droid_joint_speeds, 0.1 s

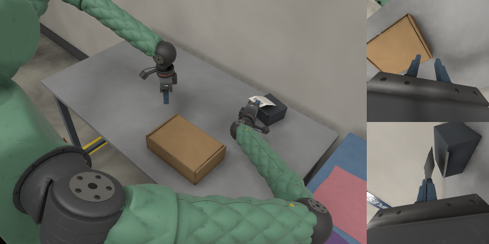R joints 62 35 -92 89 -34 -43 19, 966 -78 133, 95 28 -11, -11 -3 -99, 0. L joints 104 44 -121 120 88 -67 34, 652 168 212, -1 0 -100, 64 77 0, 36. Torso joints 815. Base. Camera 15 -551 1052, 50 49 -72, 70 -71 1

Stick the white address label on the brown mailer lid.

[0.12, 0.16, -0.02, 0.35, 0.22, -0.05, -0.20, 1.00, 0.00, 0.00, 0.00, 0.00, 0.01, 0.00, 0.00, 0.67, -0.004, 0.000, 0.000, 0.00]
